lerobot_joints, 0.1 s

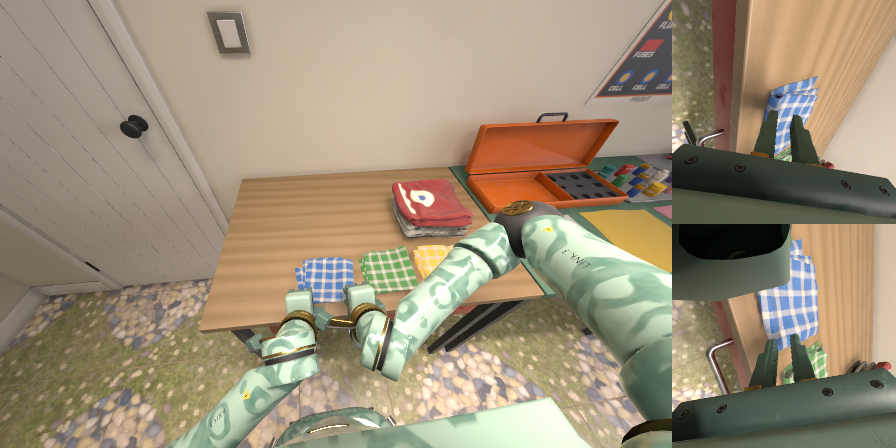R joints 78 24 -123 130 41 -111 67, 380 -74 827, 70 11 -70, 71 0 71, 17. L joints 8 10 -55 123 4 -99 -9, 385 24 827, 71 -10 -70, 70 0 71, 17. Torso joints 312. Base. Head -8 48. Camera 154 -11 1346, 66 -9 -74, -14 -99 0
{"right_j1.pos": 78.0, "right_j2.pos": 23.8, "right_j3.pos": -123.4, "right_j4.pos": 129.8, "right_j5.pos": 41.5, "right_j6.pos": -111.3, "right_j7.pos": 67.4, "right_grip.pos": 16, "left_j1.pos": 8.4, "left_j2.pos": 10.5, "left_j3.pos": -54.6, "left_j4.pos": 123.1, "left_j5.pos": 3.9, "left_j6.pos": -99.4, "left_j7.pos": -9.4, "left_grip.pos": 16, "t1.pos": 311.9, "forward.pos": 0.0, "left.pos": 0.0, "turn_left.pos": 0.0, "pan.pos": -7.9, "tilt.pos": 47.9}

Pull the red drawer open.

{"right_j1.pos": 78.8, "right_j2.pos": 24.8, "right_j3.pos": -121.6, "right_j4.pos": 133.6, "right_j5.pos": 45.7, "right_j6.pos": -113.7, "right_j7.pos": 67.7, "right_grip.pos": 16, "left_j1.pos": 6.6, "left_j2.pos": 8.9, "left_j3.pos": -53.2, "left_j4.pos": 126.9, "left_j5.pos": 6.7, "left_j6.pos": -104.4, "left_j7.pos": -10.8, "left_grip.pos": 16, "t1.pos": 311.9, "forward.pos": -0.2, "left.pos": 0.1, "turn_left.pos": 0.0, "pan.pos": -8.0, "tilt.pos": 48.0}
